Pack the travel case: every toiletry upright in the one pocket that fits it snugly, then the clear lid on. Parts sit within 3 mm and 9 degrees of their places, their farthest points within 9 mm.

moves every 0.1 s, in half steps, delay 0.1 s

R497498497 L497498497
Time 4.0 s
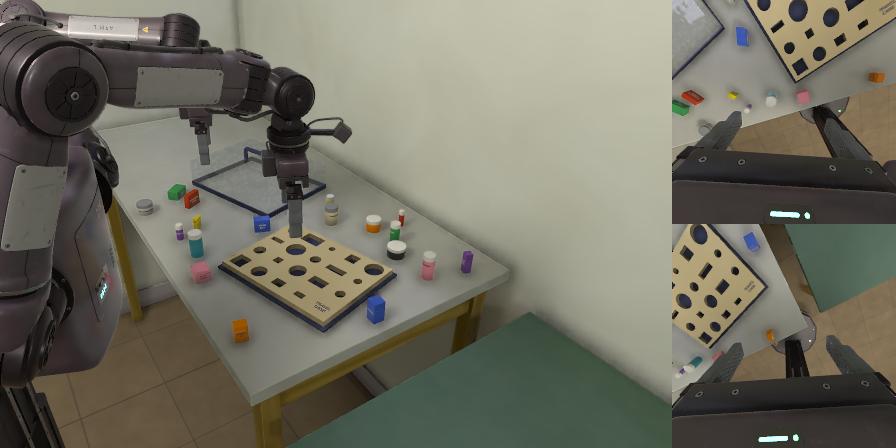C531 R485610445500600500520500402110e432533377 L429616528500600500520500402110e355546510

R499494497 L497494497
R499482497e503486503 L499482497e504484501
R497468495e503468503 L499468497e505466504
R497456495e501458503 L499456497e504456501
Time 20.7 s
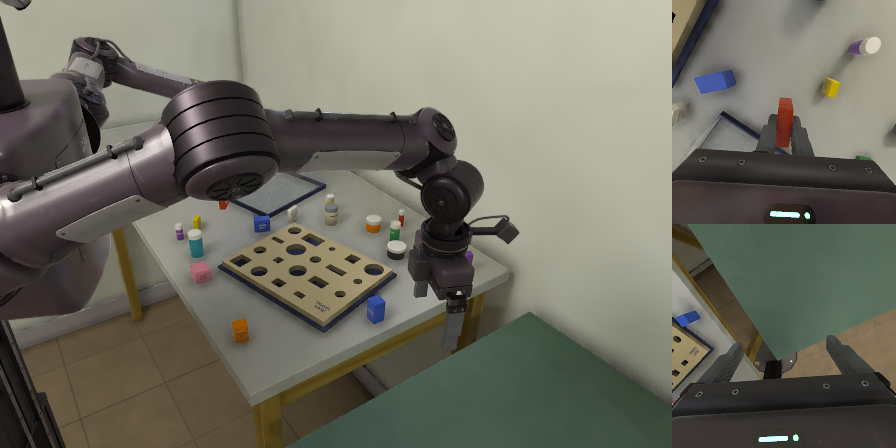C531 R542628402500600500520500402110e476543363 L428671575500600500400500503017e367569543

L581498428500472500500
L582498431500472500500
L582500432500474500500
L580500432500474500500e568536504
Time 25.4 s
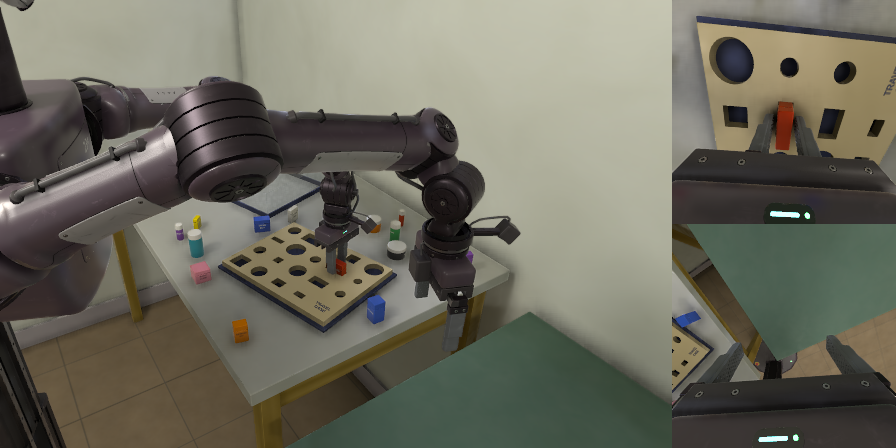C531 R542629401500600500520500402110e476542363 L506683510500600500436500424028e439584523

L497482497
L494470498
L482450502500502500500
L464436507500504500522e474464527
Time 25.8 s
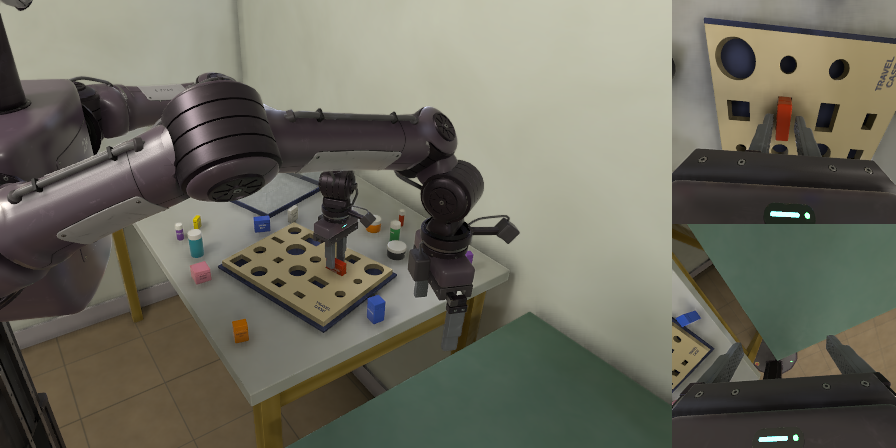C531 R542628401500600500520500402110e476542363 L505678511500600500435500424028e438582524

L432448513500506500500e450466542
Re503508511 L404468521500510500500e430478550
L394484526500510500500
L395492524499510502500
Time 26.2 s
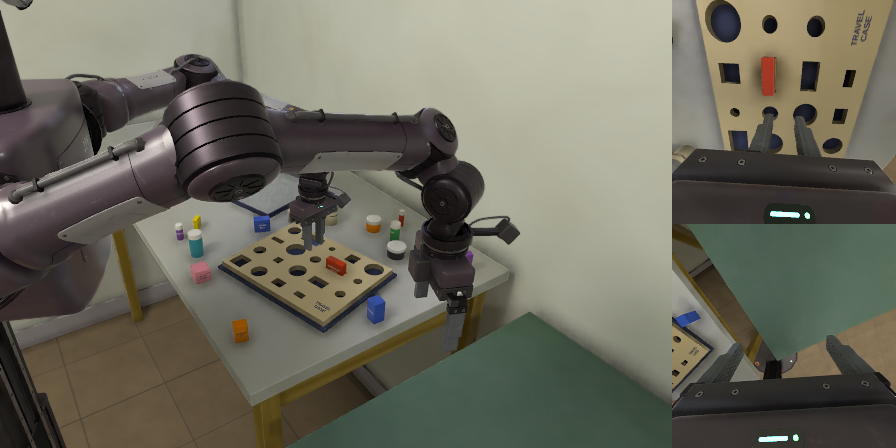C531 R542628401500600500520500402110e476542363 L489669515500600500431501428035e425575534

L395496524499510502500
L397496524500510500500
L396496522500510500500
L394496521499512502500
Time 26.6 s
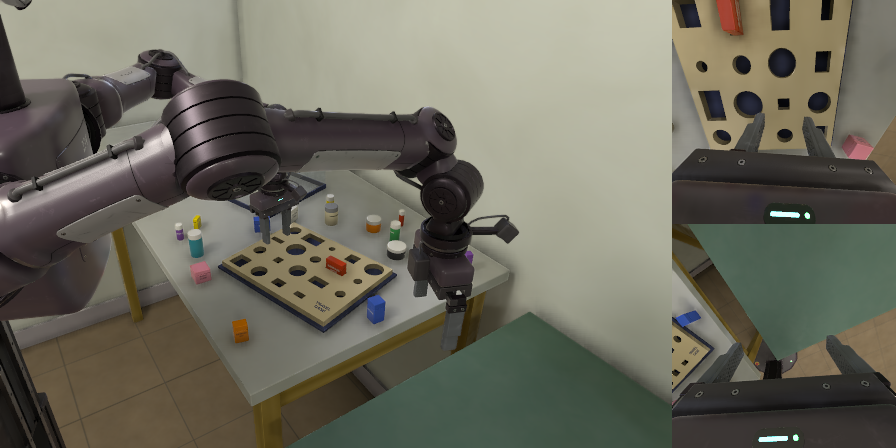C531 R542628402500600500520500402110e476542363 L466668521501600500426501433050e402575543

L393496523499512502500
L395494524500510500500
L397494524500510500500
L395496524500510500500
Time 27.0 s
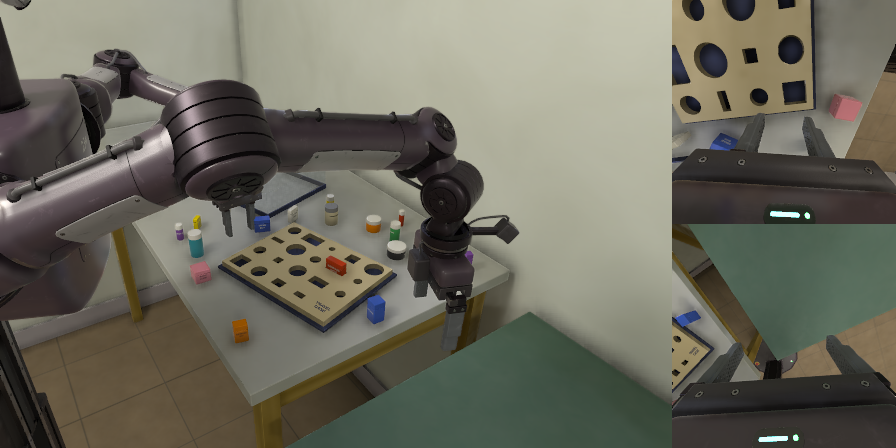C531 R542628402500600500520500402110e476542363 L443667527500600500420500440050e378575545

L398498523500510500500
L404498521502510501500
L418502519501508503500e434484470
L436508514499506502500e456482475
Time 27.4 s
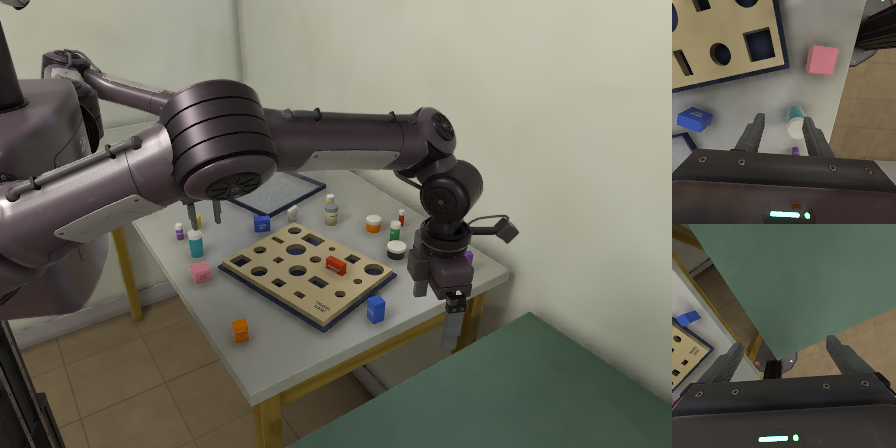C531 R542628402500600500520500402110e476542363 L421667532500600500416500446050e353575538

L461514508
L482516502
L494510500
hold
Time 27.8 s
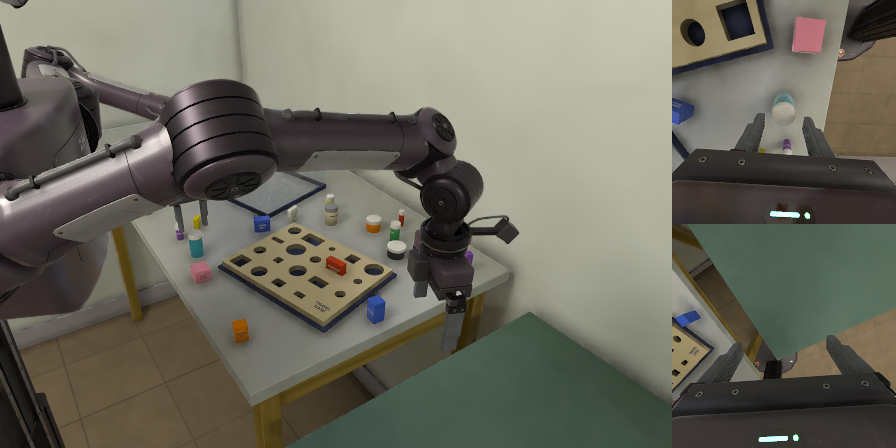C531 R542628402500600500520500402110e476542364 L414670534500600500415500448050e346572534

hold
L497498497
hold
hold
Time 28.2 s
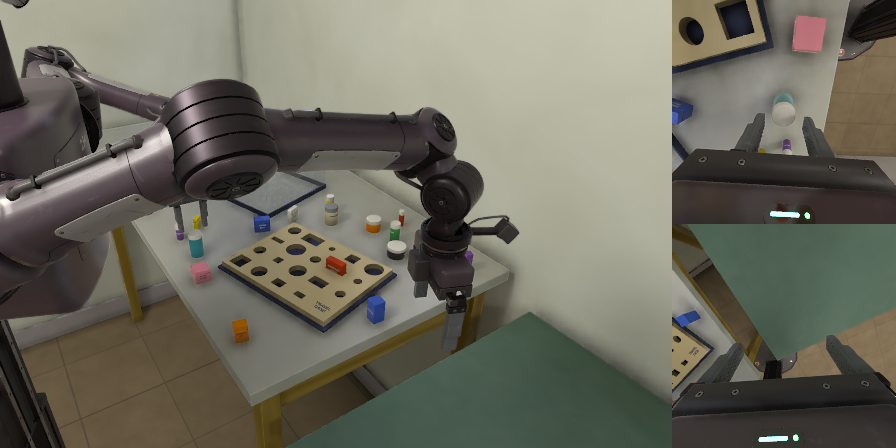C531 R542628402500600500520500402110e476542363 L414670534500600500415500448050e346572533

L499508497
L499520496
L499532496
L499538497501500498479
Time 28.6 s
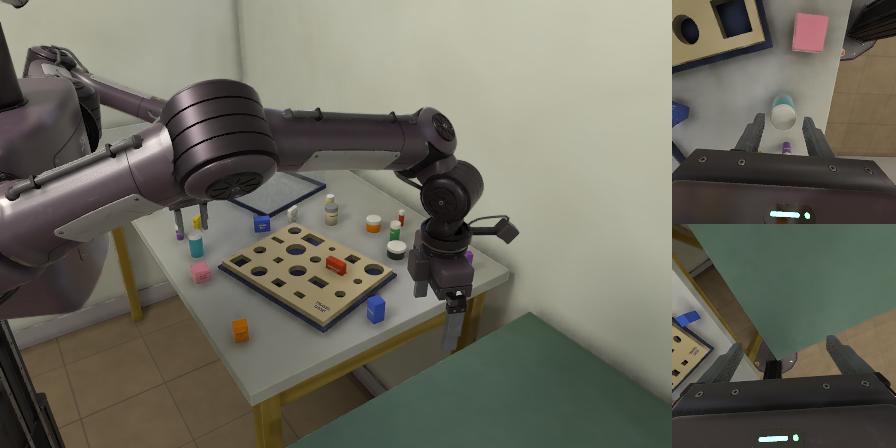C531 R542628402500600500520500402110e476542363 L414674534500600500415500448050e347572534

L499528497
L499514497
L499504497
hold
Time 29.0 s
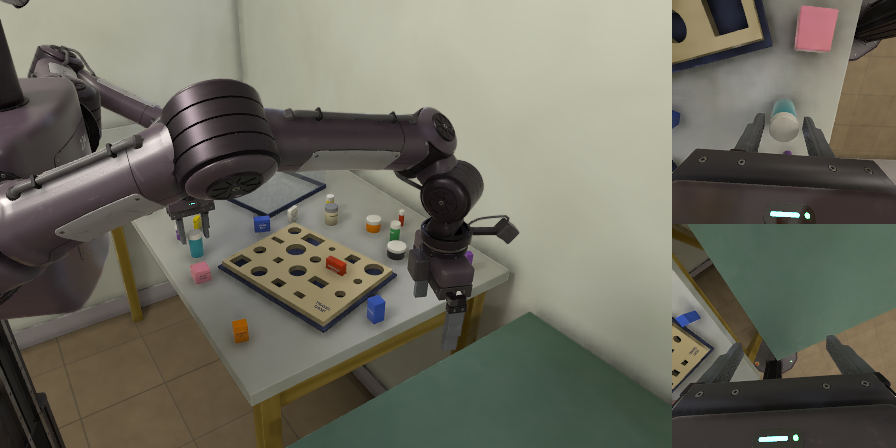C531 R542628402500600500520500402110e476542363 L414679534500600500415500448046e349572536

hold
hold
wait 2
R497500491500498500500 L499486496500502500500
R496500480500494500500 L505470491
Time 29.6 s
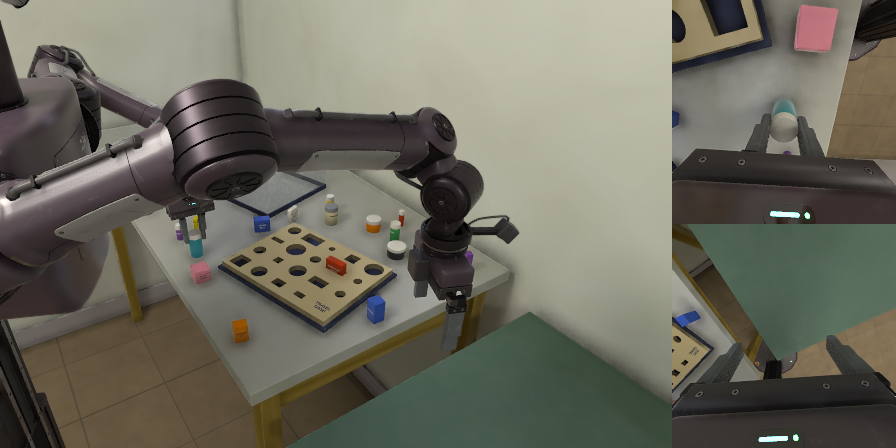C531 R542628402500600500520500402110e476542363 L414679534500600500415500448033e349572536

R496500467502490501500e503506480 L522458478500508500500
R496502456502486501460e501506471 L542454463502516501500
R496504442500482500460e502508463 L560458448502522501500
R498502432500478500460e498504455 L572464438499526502500
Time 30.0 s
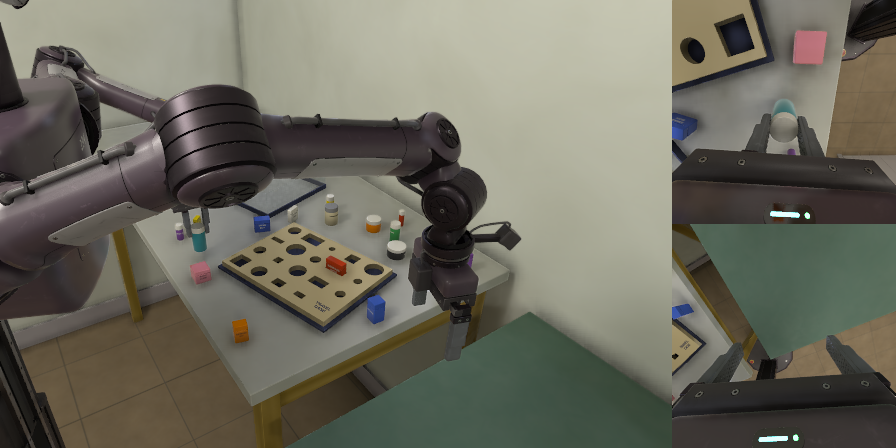C531 R542629396500600500527500404110e476542358 L419671530500600500411501454033e351573537

R495504427500476500460e496502450 L575472432499528502500
R494504424500474500460e496506450 L576478431500528500500
R493504422500474500460 L571478427500528500500
R493504422500474500463 L568478424498528499500
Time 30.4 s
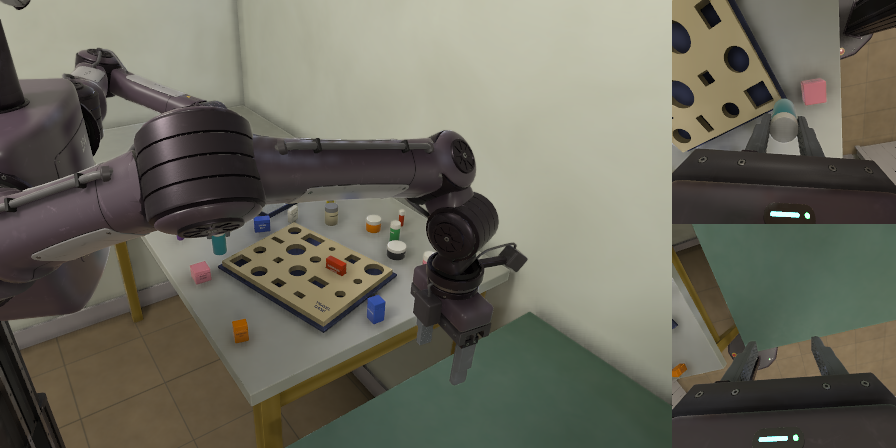C531 R541630380500600500545500411070e475543345 L436665516500600500404500473033e372575544

R494504422500474500500e492506461 L563478420499530497500
R494504422500474500500e492510461 L560478417501530498500e618492493
R495506420500474500500e489510463 L555476413500530500500e622476482
R495504420500474500500e491514465 L551476412500530500500e620460470
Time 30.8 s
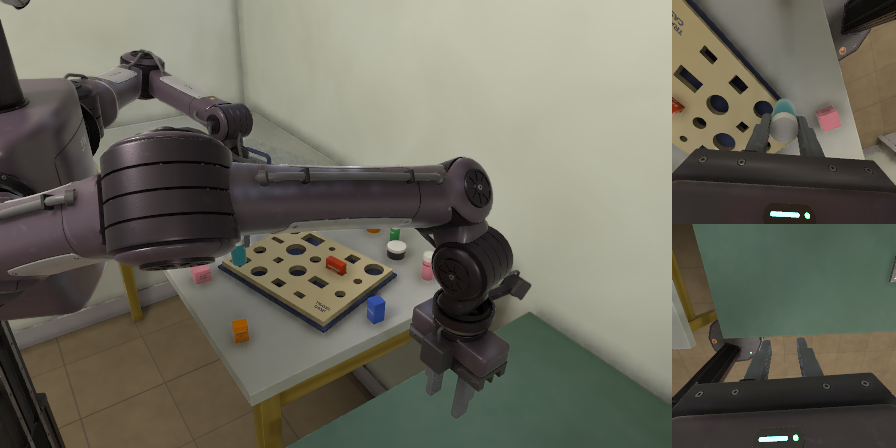C531 R540631363500600500562500422033e472543334 L450660498500600500400500496033e396575544

R494504422500474500500 L544478407498530499500e613448458
R494504424498474499500 L536478405498530499500e606438447
R494502424498474499500e492514474 L531476403500530500500e603432433
R492504423500476500500 L526478403500530500500e592440426
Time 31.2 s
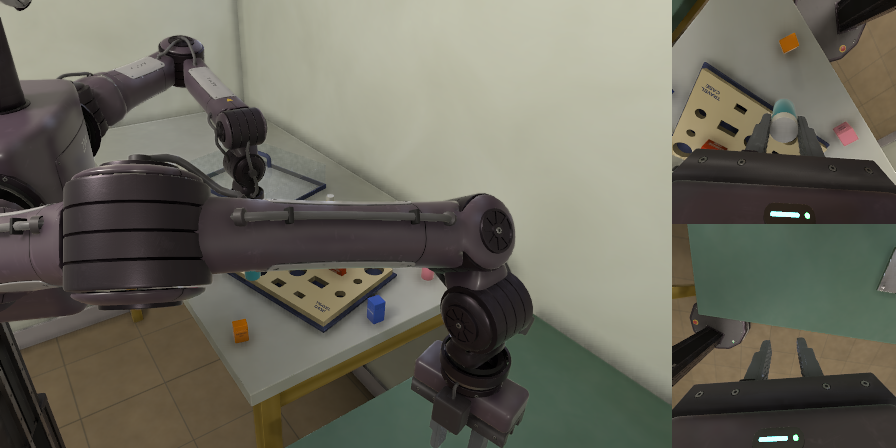C531 R540632346500600500577500436033e468545326 L461656478500600500402500519033e421564535

R493508426500476500500 L522478402500530500500e583466422
R496506431500476500500e498520482 L519478401498528499500e572484425
R494508441500478500500 L513482403498526499500e563488424
R494510449498482499500 L512486409498526499500e555490424
